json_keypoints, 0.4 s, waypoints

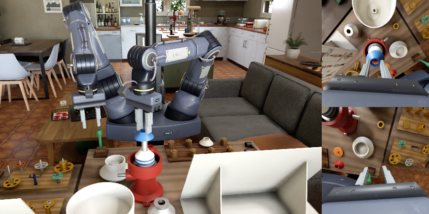R 362 -261 203, 0 0 -100, 27 -96 0, 40. L 517 -75 249, 0 0 -100, -73 -68 0, 28. Base. Camera 1280 -121 614, -93 12 -36, 13 99 0
{"right": {"points": [362.4, -260.9, 323.1, 353.8, -231.5, 203.2, 370.1, -289.7, 203.0]}, "left": {"points": [517.0, -75.0, 368.8, 499.4, -91.2, 248.8, 534.4, -58.8, 248.8]}, "base": [0.0, 0.0, 0.000]}

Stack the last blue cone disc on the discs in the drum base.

{"right": {"points": [362.4, -260.5, 322.9, 354.1, -231.3, 202.9, 370.2, -289.6, 202.8]}, "left": {"points": [517.2, -75.6, 343.8, 500.8, -89.9, 223.7, 533.0, -60.1, 223.8]}, "base": [0.6, 0.2, 0.000]}
